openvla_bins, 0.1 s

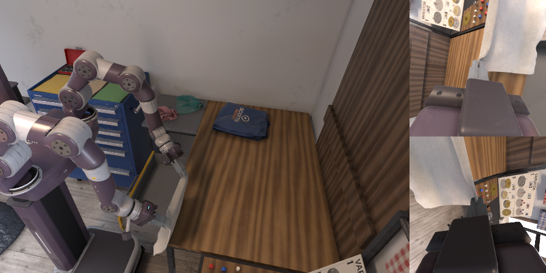R -142 322 963, 76 48 44, 65 -50 -57, 4. L -94 166 1156, 54 83 -13, -65 51 57, 3. Base. Camera 1865, 3 -77 -64

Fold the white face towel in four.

135 135 132 128 128 128 18 135 135 132 128 128 128 3 128 128 128
